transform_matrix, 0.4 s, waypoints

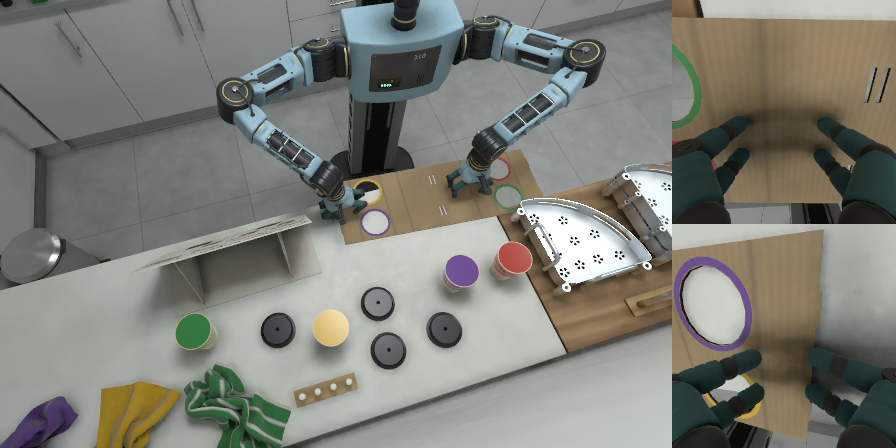R 421 -218 4, -1 26 -97, 3 -97 -26, 37, tips 19 -26 111, 19 27 112, -19 27 112, -19 -26 111. L 410 155 15, 1 0 -100, 4 -100 0, 67, tips 18 40 129, 19 -43 129, -19 -45 129, -19 40 129. Base. Camera 945 -323 1087, -41 5 -91, 16 99 -2
right matrix: 1.000 0.029 -0.008 0.421 0.030 -0.966 0.257 -0.218 0.000 -0.258 -0.966 0.004; gripper: 0.037; thumb: 0.019 -0.026 0.111; index: 0.019 0.027 0.112; middle: -0.019 0.027 0.112; ring: -0.019 -0.026 0.111
left matrix: 0.999 0.036 0.006 0.410 0.036 -0.999 -0.001 0.155 0.006 0.001 -1.000 0.015; gripper: 0.067; thumb: 0.018 0.040 0.129; index: 0.019 -0.043 0.129; middle: -0.019 -0.045 0.129; ring: -0.019 0.040 0.129
base: 0.000 0.000 0.000

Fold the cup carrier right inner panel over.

right matrix: 1.000 0.029 -0.009 0.422 0.030 -0.965 0.260 -0.214 -0.001 -0.260 -0.966 0.020; gripper: 0.036; thumb: 0.019 -0.026 0.110; index: 0.019 0.026 0.110; middle: -0.019 0.026 0.110
left matrix: 0.999 0.034 0.002 0.409 0.034 -0.999 0.027 0.155 0.003 -0.027 -1.000 0.003; gripper: 0.075; thumb: 0.018 0.049 0.129; index: 0.019 -0.042 0.130; middle: -0.019 -0.040 0.129; ring: -0.019 0.049 0.130
